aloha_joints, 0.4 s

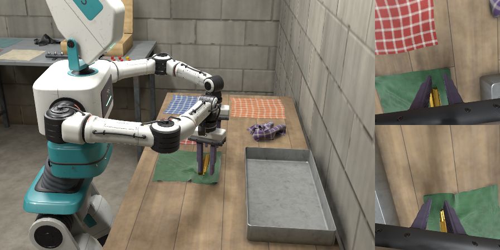R joints 86 10 -89 78 86 -89 1, 489 -5 52, 0 0 -100, -92 39 0, 34. L joints 88 38 -92 86 89 -87 -48, 519 208 52, -1 0 -100, 100 -10 -1, 32. Torso joints 333. Base. Camera 432 -1441 876, -1 91 -41, 100 1 0
[1.534, 0.668, -1.600, 1.504, 1.553, -1.522, -0.831, 0.25, 1.505, 0.175, -1.561, 1.359, 1.509, -1.556, 0.016, 0.27, 0.333, 0.000, 0.000, 0.000]

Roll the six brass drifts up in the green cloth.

[1.528, 0.670, -1.601, 1.505, 1.546, -1.514, -0.831, 0.25, 1.499, 0.177, -1.562, 1.362, 1.503, -1.549, 0.021, 0.27, 0.333, 0.000, 0.000, 0.000]
